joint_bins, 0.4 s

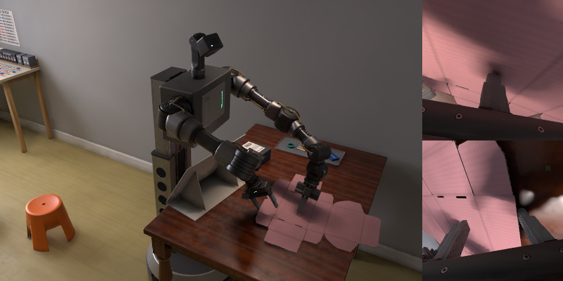R joints 80 13 -120 115 -58 -52 90, 469 -84 38, 49 14 -86, -86 -6 -50, 80. L joints 71 -4 -93 29 -62 22 41, 603 -17 23, -12 -51 -85, 98 7 -19, 0. Torso joints 749. Base. Camera 921 -1431 1184, -42 76 -50, 87 49 1

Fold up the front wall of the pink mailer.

133 126 132 129 122 134 133 185 127 116 97 107 140 158 133 1 128 128 128 128
